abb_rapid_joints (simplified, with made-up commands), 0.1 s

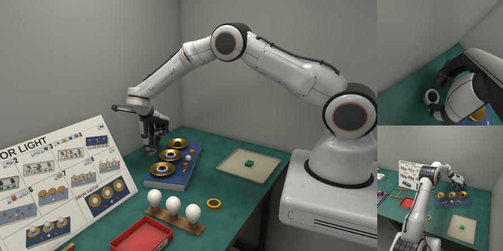R joints 5 58 68 -63 62 87, 779 -186 46, 0 0 -100, 17 -99 0, 49, tips 21 31 176, 34 101 178, 9 102 178, -14 57 92, -30 55 83. Torso joints 576. Base. Camera 151 775 594, 39 -84 -37, -91 -41 -1
MoveAbsJ [5.0,58.2,68.0,-63.3,62.4,87.2], v10, fine, tool0;
g_MoveTo 48.8;
Set_thumb [21.2,31.4,176.3];
Set_index [33.6,101.0,177.8];
Set_middle [8.8,101.8,178.1];
Set_ring [-13.9,57.2,92.2];
Set_little [-30.2,55.5,83.2];
Set_torso [576.1];
Set_base [0.0,0.0,0.0];

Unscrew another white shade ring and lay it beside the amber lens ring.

MoveAbsJ [6.3,52.8,72.2,-62.8,62.5,85.1], v300, fine, tool0;
g_MoveTo 44.0;
Set_thumb [21.2,35.2,175.8];
Set_index [33.6,98.9,177.8];
Set_middle [8.8,99.4,177.7];
Set_ring [-13.9,57.4,93.4];
Set_little [-29.6,55.6,84.3];
Set_base [-0.1,-0.1,0.0];
